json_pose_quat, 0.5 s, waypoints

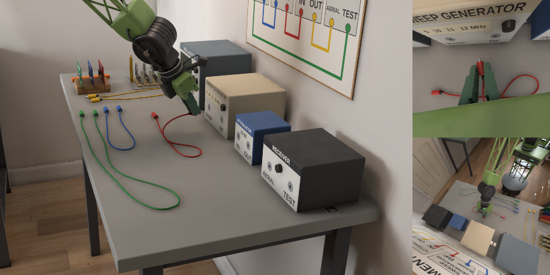R 1075 190 860, 42 26 -87, 52 -86 -1, 12. Base. Camera 1085 -1071 1344, 1 92 -40, 100 -1 2
{"arm": {"position": [1.075, 0.190, 0.860], "rotation": [0.072, -0.932, -0.258, -0.244], "gripper": 0.012}, "base": [0.000, 0.000, 0.000]}

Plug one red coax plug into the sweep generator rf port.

{"arm": {"position": [1.106, 0.180, 0.842], "rotation": [0.043, -0.953, -0.165, -0.249], "gripper": 0.000}}
